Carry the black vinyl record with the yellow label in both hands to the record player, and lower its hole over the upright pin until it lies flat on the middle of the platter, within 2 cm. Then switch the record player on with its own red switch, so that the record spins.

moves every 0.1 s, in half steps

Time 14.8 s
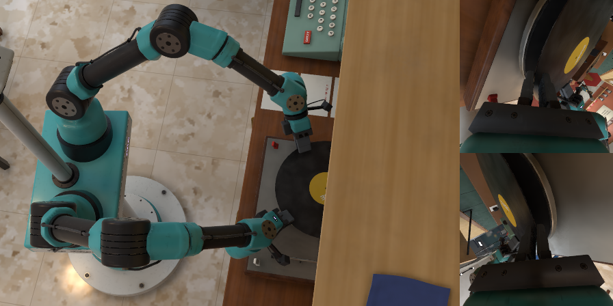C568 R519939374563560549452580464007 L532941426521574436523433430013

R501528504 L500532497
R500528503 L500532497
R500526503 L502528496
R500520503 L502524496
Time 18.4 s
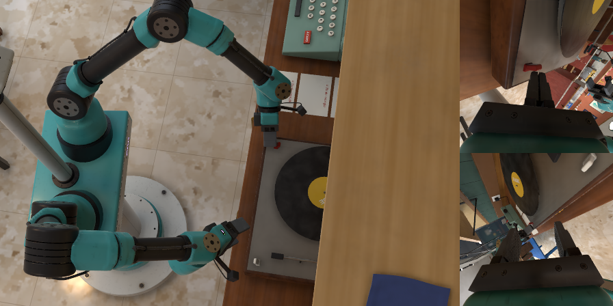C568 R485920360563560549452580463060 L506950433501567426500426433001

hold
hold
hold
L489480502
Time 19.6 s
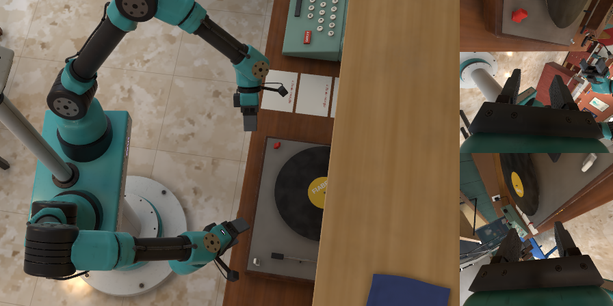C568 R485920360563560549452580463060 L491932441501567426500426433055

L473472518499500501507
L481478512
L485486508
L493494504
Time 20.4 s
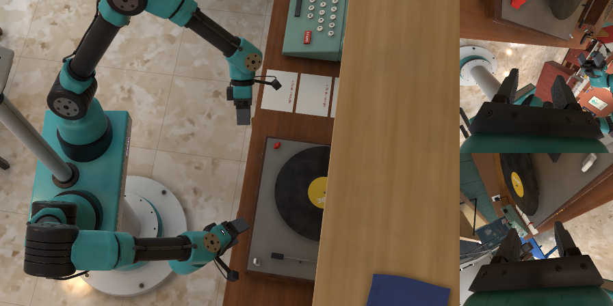C568 R485920360563560549452580463060 L487927444501567425500425433060

hold
hold
hold
hold
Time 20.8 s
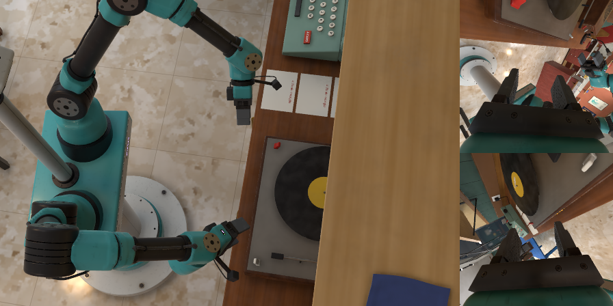C568 R485920360563560549452580463060 L487927444501567425500425433060

hold
hold
hold
hold
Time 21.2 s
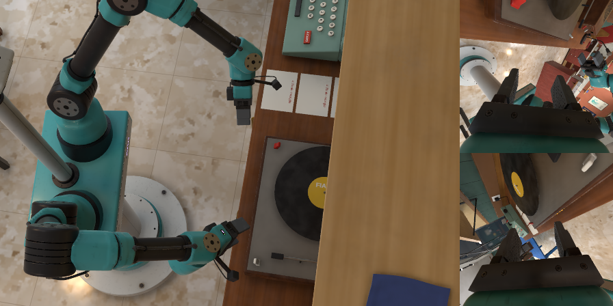C568 R485920360563560549452580463060 L487927444501567425500425433060

hold
hold
hold
hold
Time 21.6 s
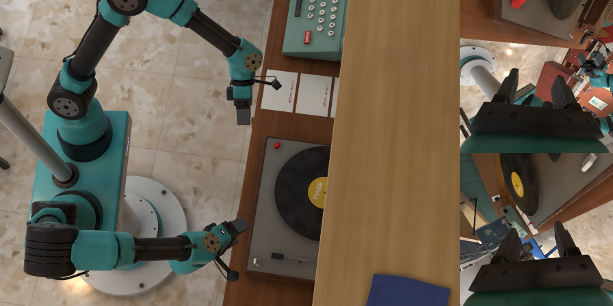C568 R485920360563560549452580463060 L487927444501567425500425433060

hold
hold
hold
hold
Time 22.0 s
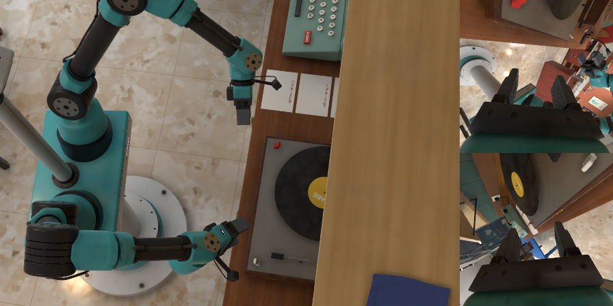C568 R485920360563560549452580463060 L487927444501567425500425433060

hold
hold
hold
hold
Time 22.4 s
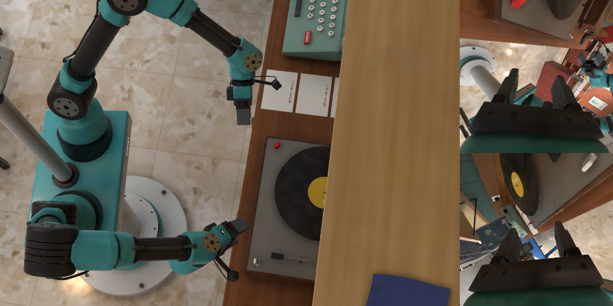C568 R485920360563560549452580463060 L487927444501567425500425433060

hold
hold
hold
hold
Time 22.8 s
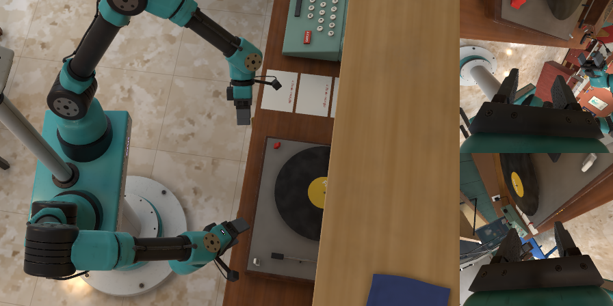C568 R485920360563560549452580463060 L487927444501567425500425433060

done
